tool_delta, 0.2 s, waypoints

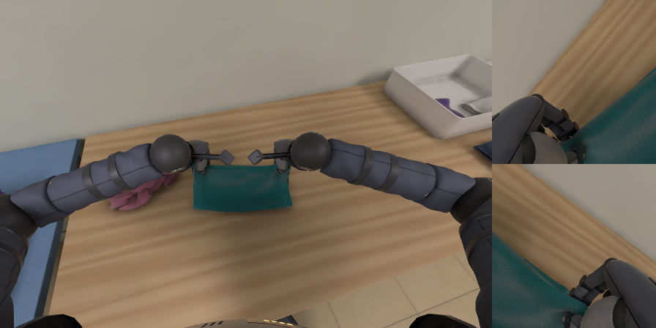R 98 510 369, 1 100 -1, -10 1 99, 2, tips 17 41 123, 20 59 126, 4 57 125, -13 52 122, -28 53 109. L -121 509 365, -1 100 0, -6 0 -100, 4, tips 16 -41 123, 21 -60 125, 4 -60 125, -13 -55 122, -28 -57 109. Base. Head 0 53. Camera 1413, 0 80 61, 100 0 0

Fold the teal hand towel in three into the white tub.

R500500497501500500498t502525488i500481493m501492496r500500500l500500500 L500500496499501500496t503475488i499517494m501507497r500500500l500499500 B500500500 E500501
